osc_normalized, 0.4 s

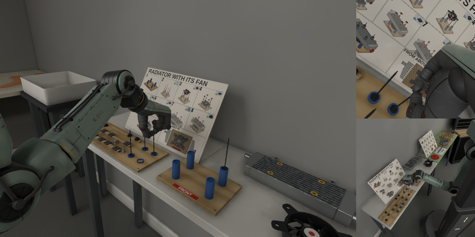R 268 467 80, 7 10 -99, 60 79 12, 0, tips 22 46 128, 25 65 131, 8 52 83, -13 49 74. Base. Camera 384 -228 445, -5 92 -39, 100 7 4

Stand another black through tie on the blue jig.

[0.165, -0.172, 0.222, 0.000, 0.000, 0.000, 1.00, 0.000, 0.000, 0.000, 0.000, 0.000, 0.000, 0.000, 0.000, 0.000, 0.000, 0.003, -0.006, 0.000, 0.000, 0.000]
